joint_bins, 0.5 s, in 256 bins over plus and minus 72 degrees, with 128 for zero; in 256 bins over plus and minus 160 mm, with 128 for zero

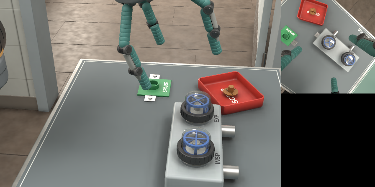R joints -11 -1 -8 122 -10 53 92, 528 111 170, 32 12 -94, 94 -13 31, 128. Torso joints 695. Camera 558 -514 505, -12 83 -54, 99 13 -2

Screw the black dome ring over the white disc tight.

done
